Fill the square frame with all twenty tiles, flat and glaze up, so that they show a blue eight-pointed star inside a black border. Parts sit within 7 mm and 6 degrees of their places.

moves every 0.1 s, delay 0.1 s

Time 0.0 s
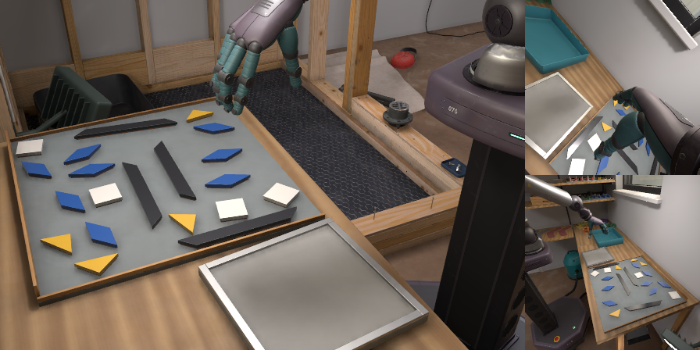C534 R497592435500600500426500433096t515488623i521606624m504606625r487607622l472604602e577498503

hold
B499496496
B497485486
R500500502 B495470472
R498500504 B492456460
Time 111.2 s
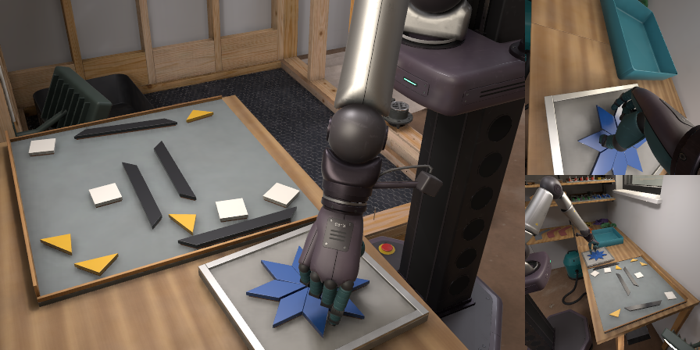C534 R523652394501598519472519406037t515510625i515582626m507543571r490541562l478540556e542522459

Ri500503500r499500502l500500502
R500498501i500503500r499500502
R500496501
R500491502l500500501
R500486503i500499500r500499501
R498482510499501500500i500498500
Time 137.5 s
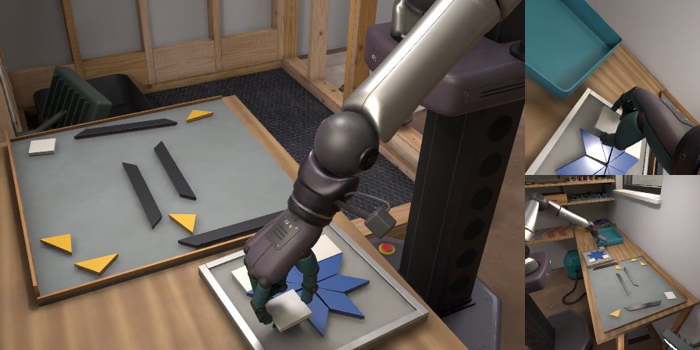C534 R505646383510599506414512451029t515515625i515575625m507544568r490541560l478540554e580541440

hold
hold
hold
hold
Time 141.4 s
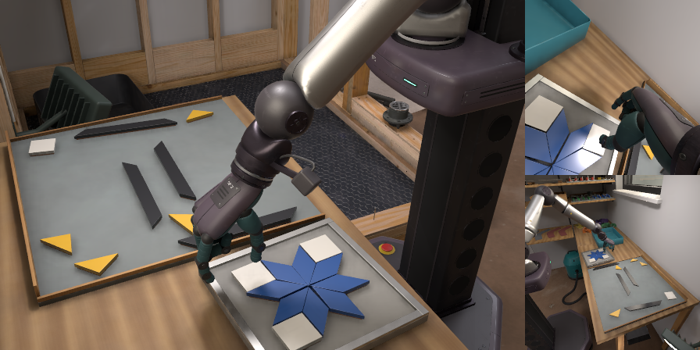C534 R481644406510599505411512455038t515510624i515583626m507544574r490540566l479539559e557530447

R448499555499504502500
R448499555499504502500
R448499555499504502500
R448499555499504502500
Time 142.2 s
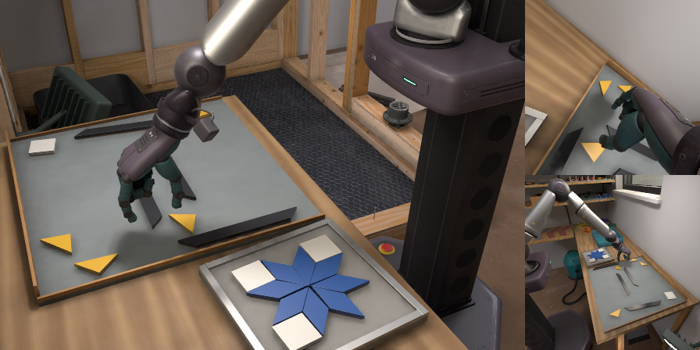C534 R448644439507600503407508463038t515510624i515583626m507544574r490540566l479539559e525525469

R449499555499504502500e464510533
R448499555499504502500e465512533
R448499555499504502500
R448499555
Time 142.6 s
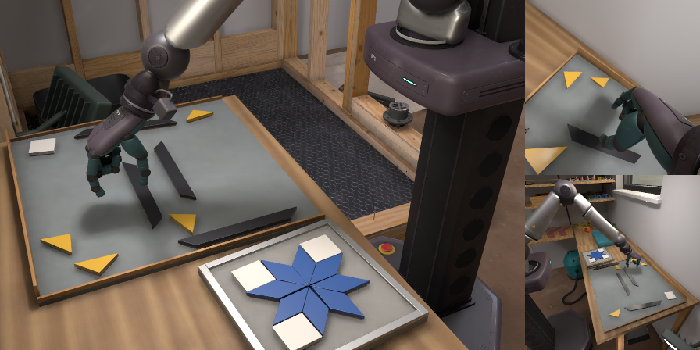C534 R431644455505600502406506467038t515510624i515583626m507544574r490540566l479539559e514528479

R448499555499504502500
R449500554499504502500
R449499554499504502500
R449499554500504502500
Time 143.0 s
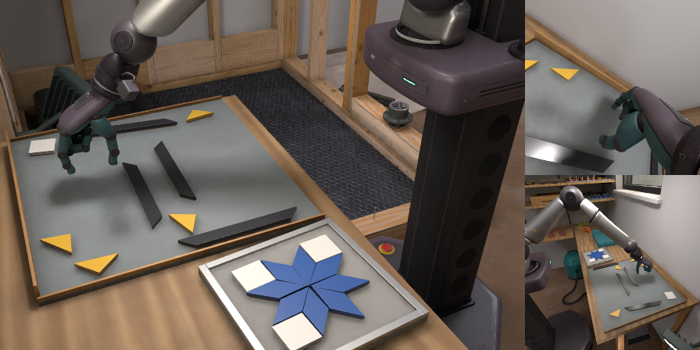C534 R415644472504600501405504471038t515510624i515583626m507544574r490540566l479539559e504534488

R449499554500504502500
R450500553500504502500
R454501550499503502500e477537525
R458502546499503502500
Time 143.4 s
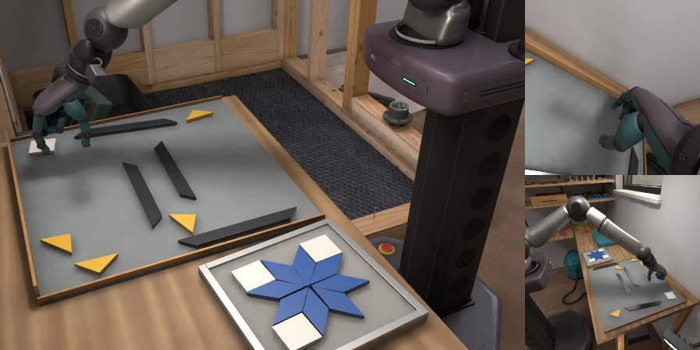C534 R398644488502600501403503475038t515510624i515583626m507544574r490540566l479539559e496544496

R464503539
R470504532500502502500
R477505524500502502500
R484504518
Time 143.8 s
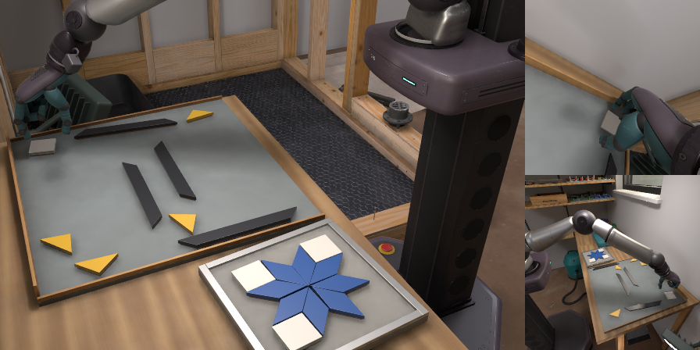C534 R387645500501600500403501477038t515510624i515583626m507544574r490540566l479539559e491555503

R490503512
R494502507
hold
hold
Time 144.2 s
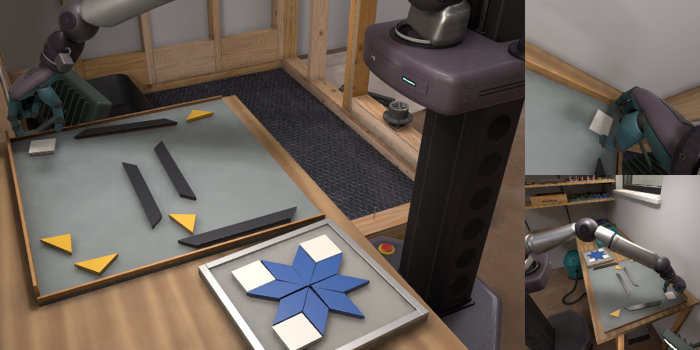C534 R383646504500600500402500478038t515510624i515583626m507544574r490540566l479539559e490559505

hold
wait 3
R502500499
hold
R502499499
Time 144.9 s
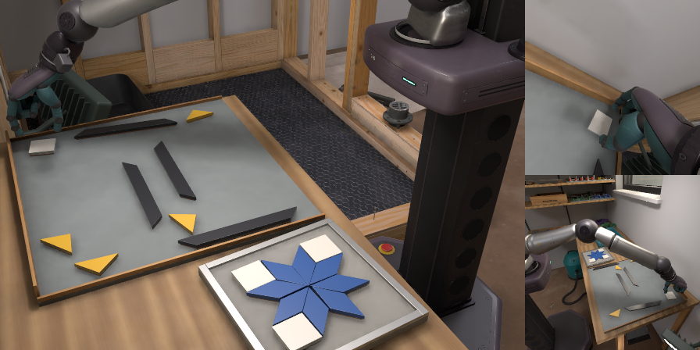C534 R382646504500600500402500478038t515510624i515583626m507544574r490540566l479539559e490559505

hold
hold
hold
R501503500
R501507500
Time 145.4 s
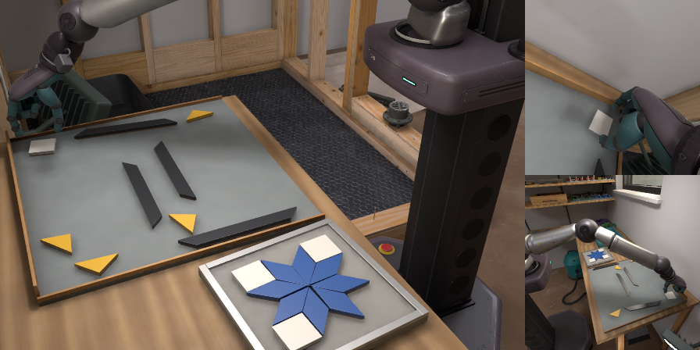C534 R383646504500600500402500478038t515510624i515583626m507544574r490540566l479539559e490559505

R502513500
R502517501
R501518501
R501517501
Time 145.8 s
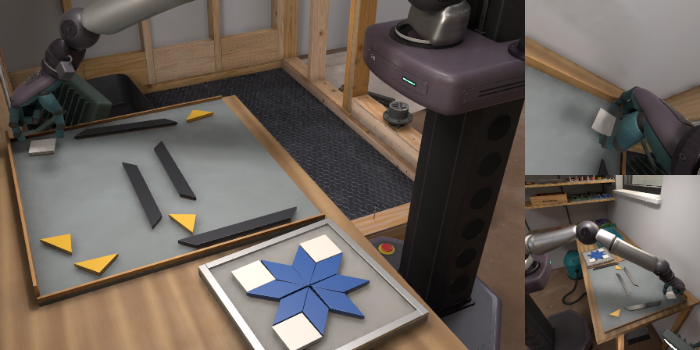C534 R383651504500600500402500478038t515510624i515583626m507544574r490540566l479539559e489562506

R501513500
R501509500
hold
hold
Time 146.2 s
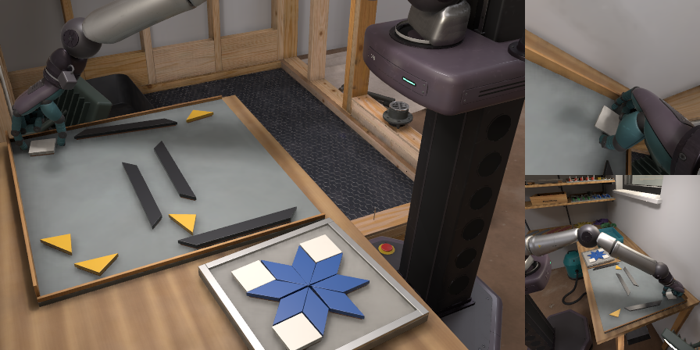C534 R383655504500600500402500478038t515510624i515583626m507544574r490540566l479539559e488565506

hold
hold
Rt500506500i500496499
Rt500502500i500500499
Rt501506500i501496500m500500498r500500498l500501499
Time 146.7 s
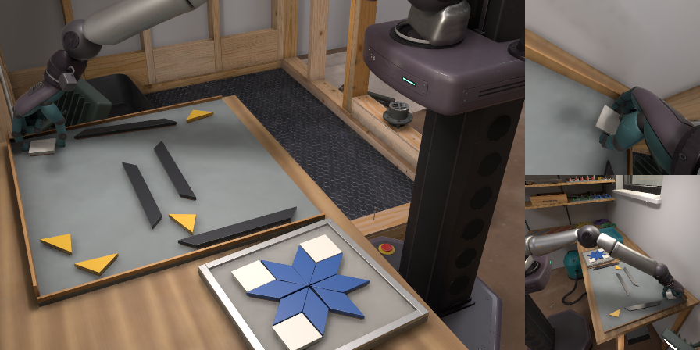C534 R383655504500600500402500478034t515513624i515581625m507544574r490540566l479539559e488565506

Rt500504500i500495500m500500501r500499500l501500500
Ri500495500r500500501
Rt500503500i500495500r500500501l500500501
Rt500502500i500498500
Rt501505500i501496500m500500497r500500497l500501498
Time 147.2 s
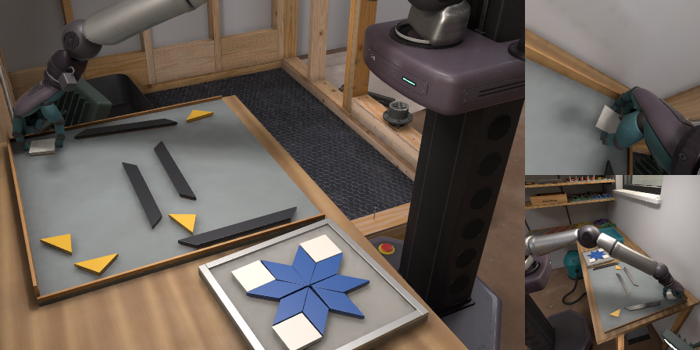C534 R383655504500600500402500478030t515516624i515577625m507544575r490540566l478539560e488565506

hold
R501495500t500506499i500495499m500500497r500500497l501500497
R501491500i500494499m500500497r500500497l500500498
R502483499m500500497l500500498
R505477497m500500497r500501498l500501498
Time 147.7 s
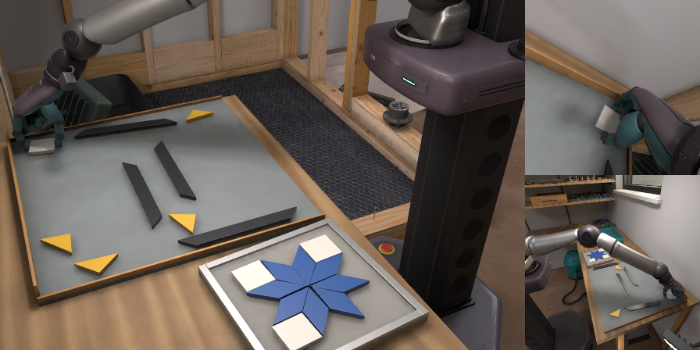C534 R383655504500600500402500478029t515517624i515577625m507544571r490540563l479540557e489565506

R512473492
R522473485500499500500
R535478476500498501500
R546484468500497501500
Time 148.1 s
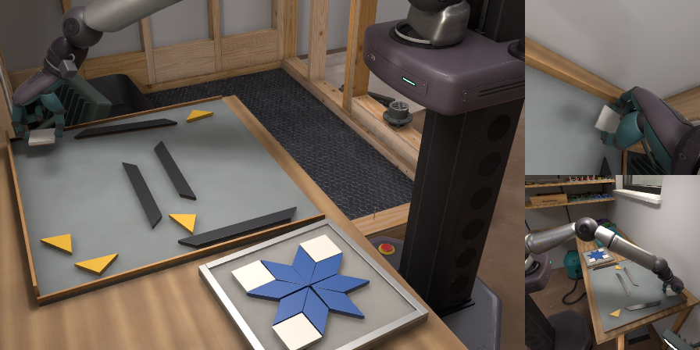C534 R385648502500600500402500478029t515517624i515577625m507544568r490541561l479541555e491556504

R555490462500497501500
R560495459500497501500
R562498457500496501500
R563499457500496501500
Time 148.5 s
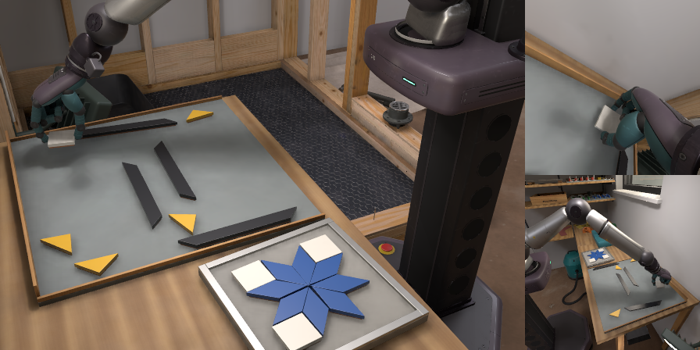C534 R400644491498600500403498475029t515517624i515577625m507544568r490541561l479541555e498539500

R563499457499496501500
R563499457499496501500
R563499457
R562499457500496501500e513480510
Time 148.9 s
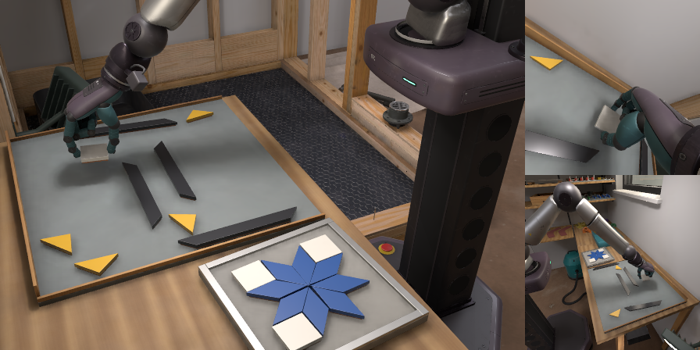C534 R422644476496600499404496471029t515517624i515577625m507544568r490541561l479541555e505525504

R562499457500496501500
R562499458500496501500
R562499458499496501500
R562499457499496501500
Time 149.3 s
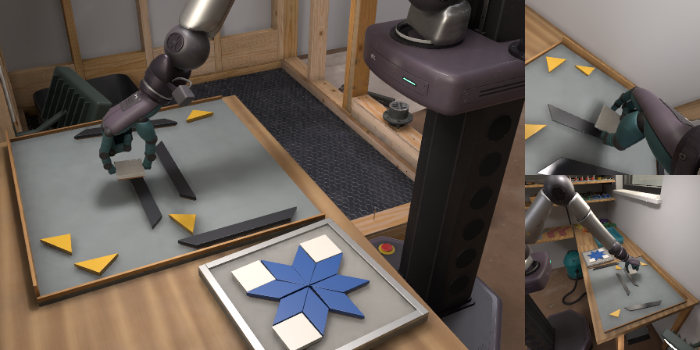C534 R439644465495600499405495468029t515517624i515577625m507544568r490541561l479541555e508521506

R562500457
R562499457499497501500e510494482
R562499457499497501500e510496480
R562499458499496501500
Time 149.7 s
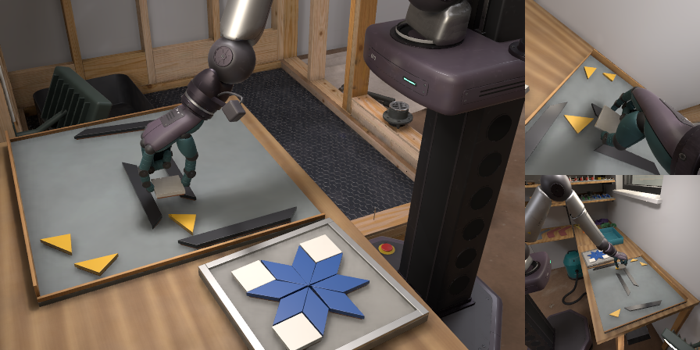C534 R458644451494600498407494464029t515517624i515577625m507544568r490541561l479541555e511518502

R562500458500496501500
R562500458500496501500
R562499458500496501500
R561499458499496501500e512503468
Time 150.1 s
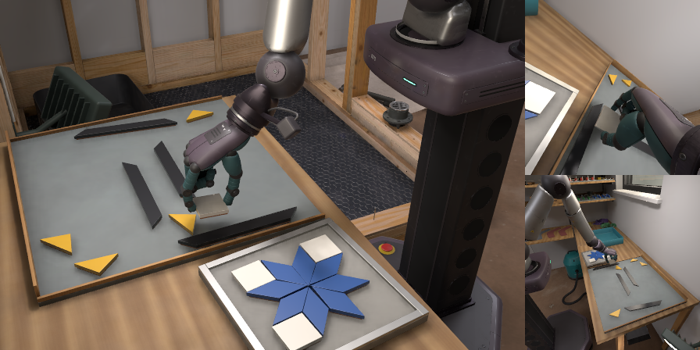C534 R479644436493600497409492460029t515517624i515577625m507544568r490541561l479541555e516517492

R561499458499497501500e512505467
R561500458499497501500
R562500458499496501500
R562500459499496501500
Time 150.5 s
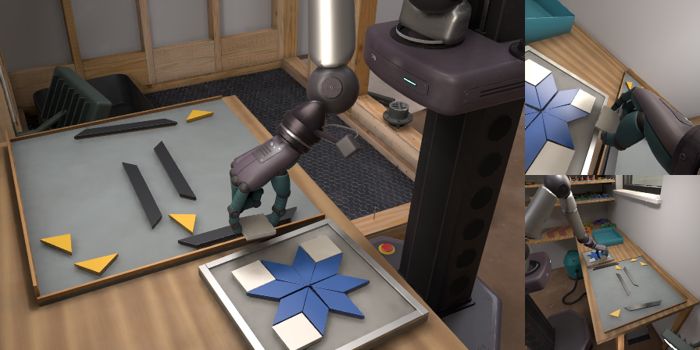C534 R498644423491600496410490457029t515517624i515577625m507544568r490541561l479541555e520519482

R561499459499496501500
R560499460499497501500
R557501462500497501500
R552502465500497501500
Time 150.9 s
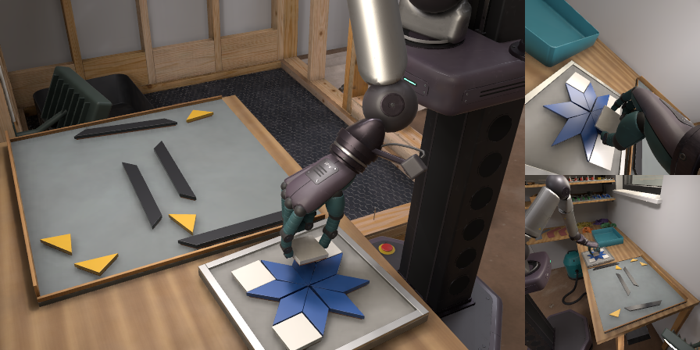C534 R517644410490599495412489454029t515517624i515577625m507544568r490541561l479541555e527522470

R545503470499497501500
R538504475e512516476
R529505481
R522505487500499500500
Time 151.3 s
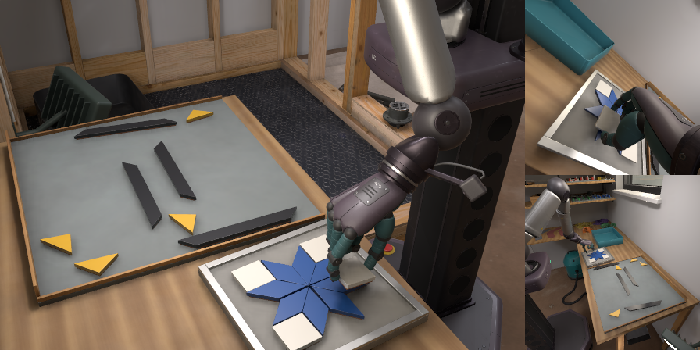C534 R529645401490599494413488452029t515517624i515577625m507544568r490541561l479541555e531525464

R513504492
R508503496500499500500
hold
hold
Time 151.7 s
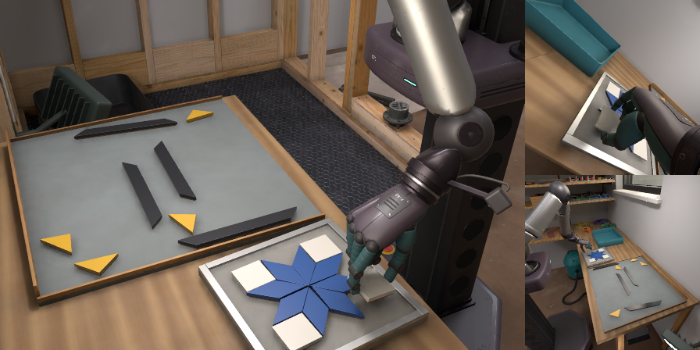C534 R535647397490599494414488451029t515517624i515577625m507544568r490541561l479541555e533528460

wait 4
R500499502
hold
hold
R501502502499500502500
R503505502
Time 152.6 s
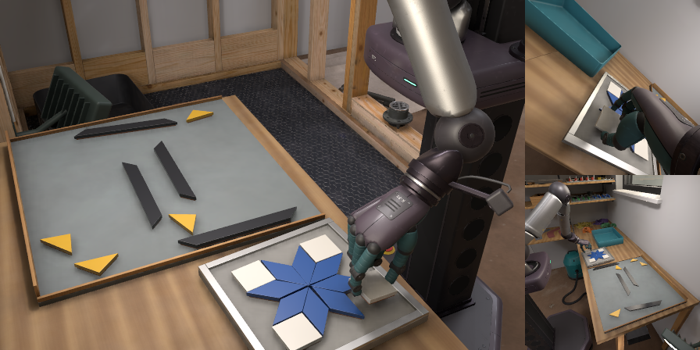C534 R535647397490599494414488451029t515517624i515577625m507544568r490541561l479541555e533528459

R503509502499500502500
R502510501
R500509501
R500507501
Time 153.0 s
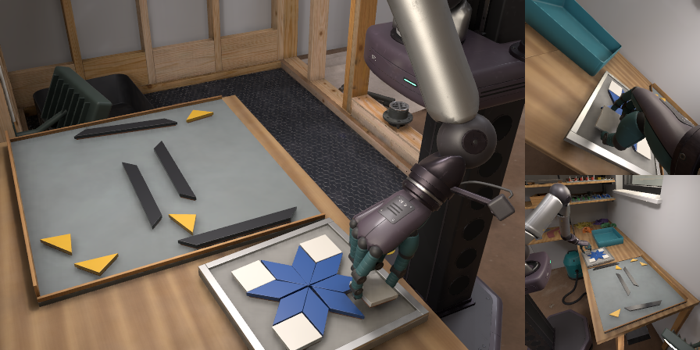C534 R536649397488599493414486451029t515517624i515577625m507544568r490541561l479541555e533530458

R499504502
R499503502
R498501502
hold
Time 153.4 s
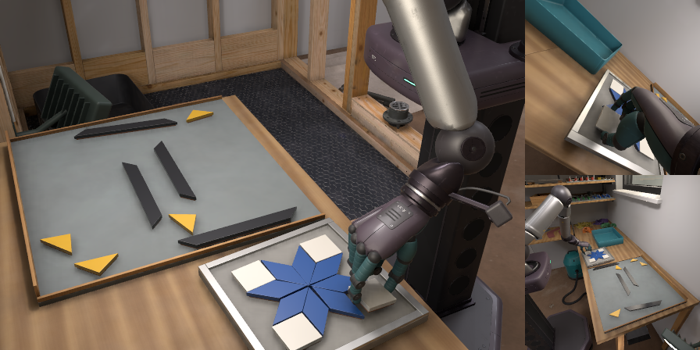C534 R535651397488599493414486451029t515517624i515577625m507544568r490541561l479541555e533532457

hold
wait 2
R500500501t500503500i500497500
Rt500501500i500499500
Rt500498500i500502500
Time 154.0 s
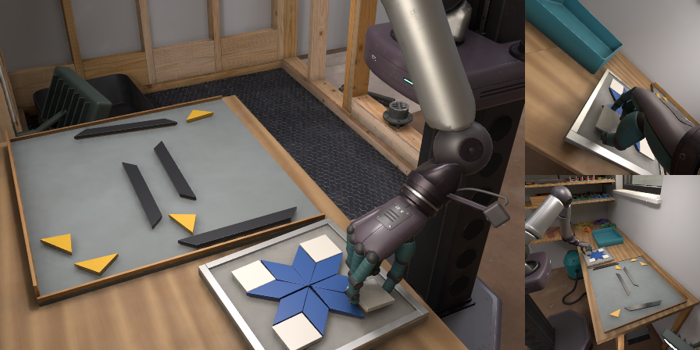C534 R535652397488599493414486451029t515516624i515577625m507544568r490541561l479541555e533532457

Rt500496500i500504500
Rt500495500i500505500
Rm500500501r500500501l500500501
Rm500500504r500500502l500499502
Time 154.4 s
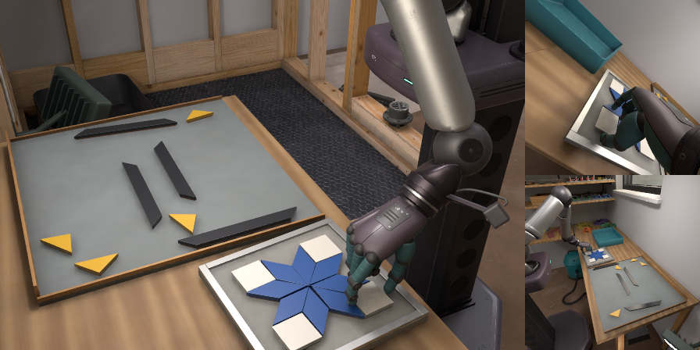C534 R535652397488599493414486451036t515512624i515582625m507544568r490541561l479541555e533532457

Rm500500505r500500503l500498503
R500497502l501499503
R500495502m500500502r500500502
R500491502m500500501r500500502l500500502
